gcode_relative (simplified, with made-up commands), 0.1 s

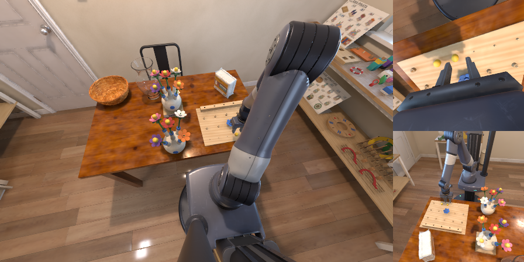R 370 -151 69, 0 1 -100, -5 100 1, 37. Base. Head -8 60. Camera 7 144 745, 50 -7 -86, -13 -99 0

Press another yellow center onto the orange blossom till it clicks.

G91 G1 X-0.2 Y-3.1 Z-1.6
